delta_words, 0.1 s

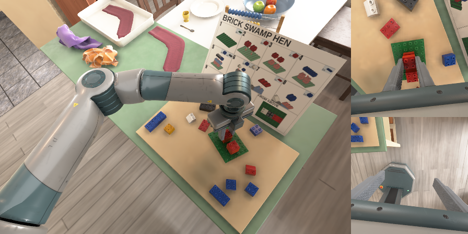R 152 405 -211, 0 100 0, 57 0 -82, 128. L 88 648 282, 0 100 0, 91 0 42, 31. Camera 1532, -13 86 49, 99 15 0

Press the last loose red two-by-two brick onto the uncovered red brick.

R right 0 L down 4 close 10
